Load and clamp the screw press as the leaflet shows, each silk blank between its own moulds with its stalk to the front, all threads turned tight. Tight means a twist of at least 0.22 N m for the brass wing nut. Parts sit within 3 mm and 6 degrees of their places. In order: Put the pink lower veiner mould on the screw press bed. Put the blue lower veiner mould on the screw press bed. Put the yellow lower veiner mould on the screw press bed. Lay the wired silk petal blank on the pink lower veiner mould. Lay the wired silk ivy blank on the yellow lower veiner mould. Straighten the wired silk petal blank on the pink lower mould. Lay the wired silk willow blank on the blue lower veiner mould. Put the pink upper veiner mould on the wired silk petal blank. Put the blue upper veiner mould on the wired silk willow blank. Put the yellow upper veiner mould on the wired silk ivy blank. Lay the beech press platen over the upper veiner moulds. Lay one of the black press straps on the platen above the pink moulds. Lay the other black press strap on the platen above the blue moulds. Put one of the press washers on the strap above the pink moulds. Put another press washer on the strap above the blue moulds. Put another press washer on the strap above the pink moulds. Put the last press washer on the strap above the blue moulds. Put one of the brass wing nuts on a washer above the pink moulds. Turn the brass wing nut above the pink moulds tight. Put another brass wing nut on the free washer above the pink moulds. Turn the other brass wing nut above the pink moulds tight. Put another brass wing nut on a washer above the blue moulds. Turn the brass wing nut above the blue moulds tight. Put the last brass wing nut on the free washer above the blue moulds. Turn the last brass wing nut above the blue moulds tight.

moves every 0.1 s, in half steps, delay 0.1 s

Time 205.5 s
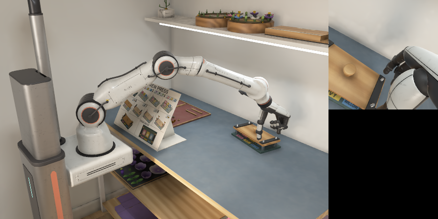C523 R621677600500600500589500546062t522509677i522623678m509562605r486558594l470555585e495583571

R427494563500482500500t500511500i500488498
R420496570500478500500t500510496i500488492
R417498573500474500500t499509492i500488485
R414500573502472501500t501510484i502489481
R414498573502470501500t501507485i502490486
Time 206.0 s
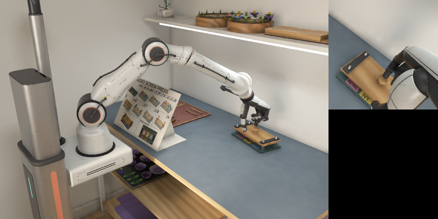C523 R600677619501600500577499564036t522526668i522603663m509562605r486558594l470555585e485570576

R413498575500468503500t500503492i502490494
R416498574500468503500t501505493i501490499
R417498573503466502500t502510495i501495500
R417498573503466502500t502511496i501495500
R416500574503464502500t501508499
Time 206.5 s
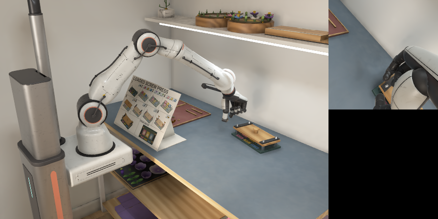C523 R577677639502600500553499585018t524538655i525592657m509562605r486558594l470555585e476564581

R416498574503464502500i500498500
R419498571500464503500
R417498573500464503500t500502500
R416498574503464502500t500499499i500498499
R416498572503464502500t501503498i501495498m500500497r500500497l500500498
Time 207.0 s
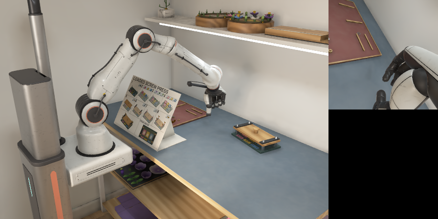C523 R557677658502600501525499597012t524543655i525590657m509562605r486558594l470555585e472562586

R416498572503464502500t500500499i500499499m499500500r500499500l500501500
R416498574503462502500t500501500i500501500m500500501l500500501
R417500573502464504500i499503501l500500501
R417500573500464503500m500500501
R417500573502466501500
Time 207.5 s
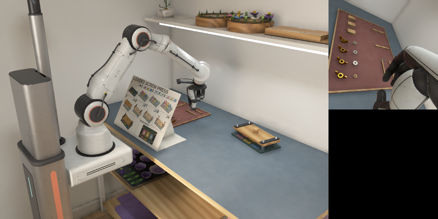C523 R532677681500600502487498599011t524543654i525589656m509562605r486557594l470556585e467562596

R418498576503468502500
R417498573503468502500
R419498571502470501500
R419498571500472503500
R420508570502472504500
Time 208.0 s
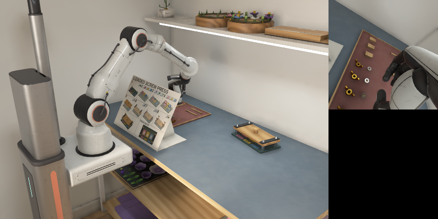C523 R509677701499600502458498591011t524543654i525589656m509562605r486557594l469556585e463566607

R425524566503474502500
R441542551502480501500
R460556533502484501500
R482556514503488502500
R495542504504494501500
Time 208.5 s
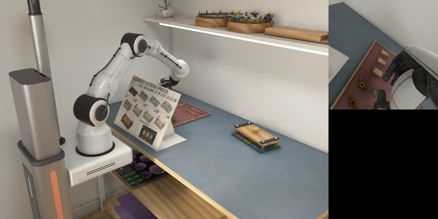C523 R495687714498600502442498582011t524543654i525590656m509562605r486557594l469556585e463574617

R501524498503498500500
R500510497
R500500497502500501500
R500498497
hold
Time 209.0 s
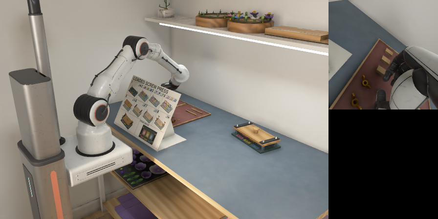C523 R495692714498600503441496580011t524543654i525590656m509562605r486557594l469556585e465577619

hold
hold
hold
R501498496
R502498494
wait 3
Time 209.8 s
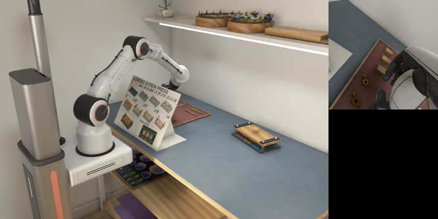C523 R495692714498600503441496580011t524543654i525590656m509562605r486557594l469556585e465577619

R506506499
R509514502501500498500
R507518500501502498500
R503514500
R500512497
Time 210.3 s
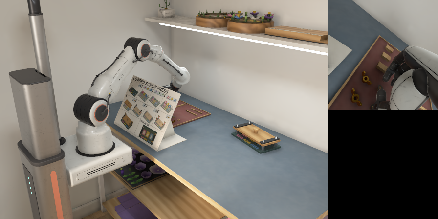C523 R497696714498600503441496581011t524543654i525590656m509562605r486557594l470556585e466580620

R500510497
hold
hold
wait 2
Rt500503500i500497500
Rt500505500i501495500
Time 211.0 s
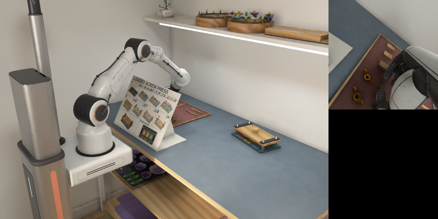C523 R497698714498600503441496581011t524544654i525589656m509562605r486557594l469556585e466580620

hold
Rt500503500i501495500
Rt500502500i500495500
Rt500502500i500495500
Rt500503500i500495500
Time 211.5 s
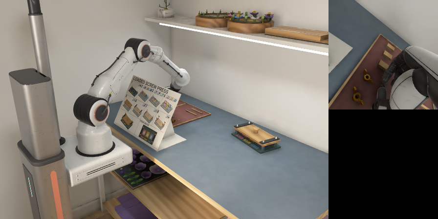C523 R497698714498600503441496581002t525549654i526583657m509562605r486557594l470556585e466580620

Rt500503500i501495500
Rt500504500i501495500
Rt500501499i500498498
Rt500503498i500496497m500500496r500501496l501501497
Rr500500496l501501496
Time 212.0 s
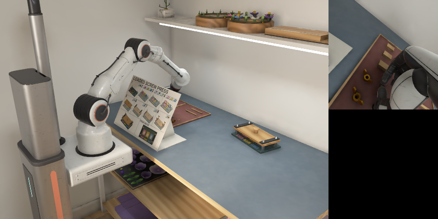C523 R497697714498600503441496581000t524550655i526580657m509562605r486557593l470556584e466580620

Rt501505498i501495498m500500495r500500496
R500494497m500500495r500500496l501501496
R500488497r500500496
R500480497m500500496r500501496l500501497
R500476497m500500496r500501496l500500497
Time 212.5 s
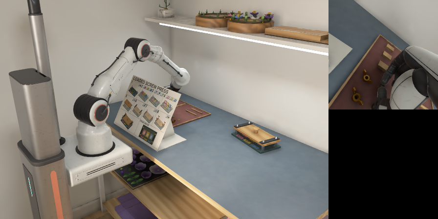C523 R497696714498600503441496581000t524550655i526579657m509562598r486557587l470557578e466580620

R500482497
R500490497m500501496r499501497l500501497
hold
hold
R502482497500502500500r500502499
